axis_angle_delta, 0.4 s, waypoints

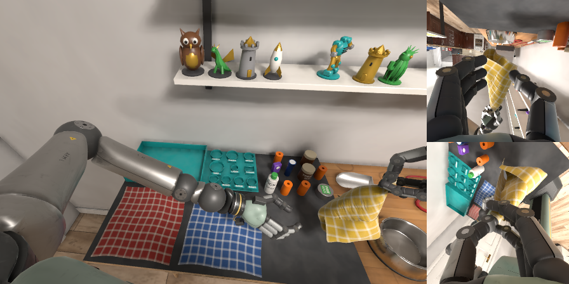R 458 -262 323, 6 47 -88, -61 -68 -40, 0, tips 0 -3 144, 23 -8 143, 0 12 150, -23 -6 143. L 417 -109 130, 19 -93 -31, 98 20 -1, 36, tips 0 28 145, 23 -26 147, 0 -26 147, -23 -26 147. Base. Camera 133 24 651, 69 22 -69, 31 -95 0

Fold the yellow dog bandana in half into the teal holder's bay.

right position: 0.1 0.2 0.1; rotation: -0.21 -0.53 0.82 12.7; gripper: 0.0; thumb: 0.0 1.3 -0.7; index: 0.0 -0.1 0.0; middle: 0.0 -1.8 -0.7; ring: 0.0 0.0 0.0
left position: 0.0 0.0 0.0; gripper: 3.6; thumb: 0.0 -0.1 0.0; index: 0.0 0.0 -0.1; middle: 0.0 0.0 0.0; ring: 0.0 0.0 0.0
base: 0.0 0.0 0.0
